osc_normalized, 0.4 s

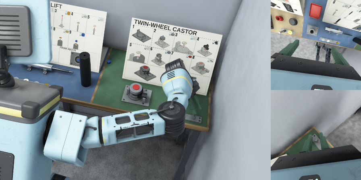R 434 -679 77, -37 -61 -70, -86 51 2, 25. L 512 261 317, 0 0 -100, 0 -100 0, 110. Base. Camera -435 -490 1175, 64 6 -77, 19 -98 8

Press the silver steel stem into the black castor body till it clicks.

[0.028, -0.013, -0.158, -0.008, -0.024, 0.001, 0.54, 0.000, 0.000, 0.000, 0.000, 0.000, 0.000, -1.00, 0.000, 0.000, 0.000]
